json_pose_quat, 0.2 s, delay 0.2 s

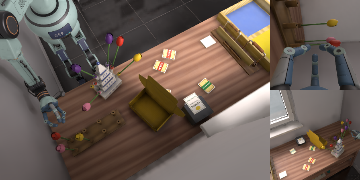R 630 -218 135, 99 11 -3, 9 -55 83, 27, tips 0 -22 146, 19 11 147, -18 10 146. Base. Camera 984 46 1007, -32 16 -93, 52 86 -3
{"arm": {"position": [0.630, -0.218, 0.135], "rotation": [0.294, 0.615, 0.371, 0.631], "gripper": 0.027, "thumb": [0.000, -0.022, 0.146], "index": [0.019, 0.011, 0.147], "middle": [-0.018, 0.010, 0.146]}, "base": [0.000, 0.000, 0.000]}

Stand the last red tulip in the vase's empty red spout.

{"arm": {"position": [0.667, -0.234, 0.132], "rotation": [0.337, 0.606, 0.365, 0.621], "thumb": [0.000, -0.023, 0.146]}}
